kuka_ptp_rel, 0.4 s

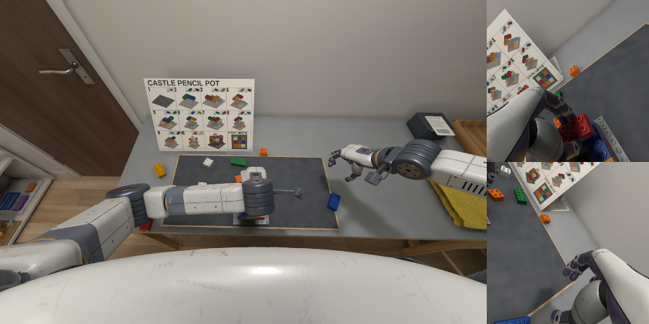R joints 77 86 -108 120 60 -28 18, 426 -337 142, 0 0 -100, 87 49 0, 55, tips 14 12 125, 24 81 126, 6 82 125, -10 40 66, -22 39 59. L joints 39 12 -84 115 3 -103 83, 380 -55 106, 0 0 -100, -100 2 0, 26, tips 15 -24 124, 24 -65 125, 7 -66 125, -10 -43 56, -22 -42 51. Torso joints 759. Base. Head -1 58. Camera 119 -2 696, 53 -1 -85, -2 -100 0

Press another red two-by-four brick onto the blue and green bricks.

R: PTP_REL {A1 0.00, A2 0.04, A3 -0.01, A4 -0.02, A5 0.07, A6 0.05, A7 -0.10}
R: GRIP(54.8)
L: PTP_REL {A1 -0.12, A2 -0.11, A3 -0.12, A4 -0.16, A5 -0.17, A6 0.06, A7 0.06}
L: GRIP(11.2)
